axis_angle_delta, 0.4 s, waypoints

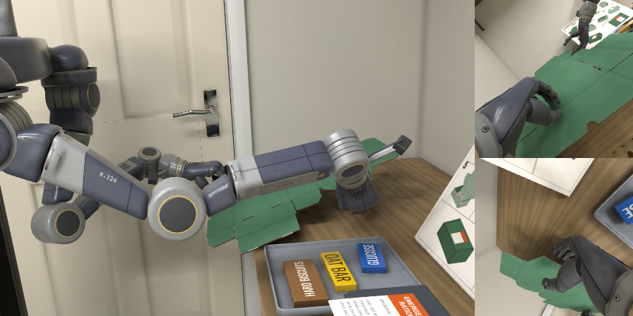R 721 40 916, 17 98 -7, 31 -12 -94, 57, tips 15 11 125, 21 83 125, 4 83 125, -12 83 122, -27 85 109. L 434 246 828, 60 -13 -79, -77 17 -61, 11, tips 15 -34 125, 24 -60 126, 6 -59 125, -10 -40 66, -21 -39 60. Base. Camera 423 -884 1247, 4 96 -27, 100 -6 -6

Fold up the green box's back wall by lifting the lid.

right position: 0.2 4.4 -2.2; rotation: 0.92 0.37 -0.14 5.7; thumb: 0.0 -0.1 0.0; index: 0.0 0.0 0.0; middle: 0.0 0.1 0.0; ring: 0.0 0.0 0.0; little: 0.0 0.0 0.0
left position: 0.0 0.0 0.0; gripper: 1.3; thumb: -0.1 0.2 0.0; index: 0.0 0.1 -0.1; middle: 0.0 0.0 0.0; little: 0.0 0.0 0.0
base: -0.1 0.0 -0.1
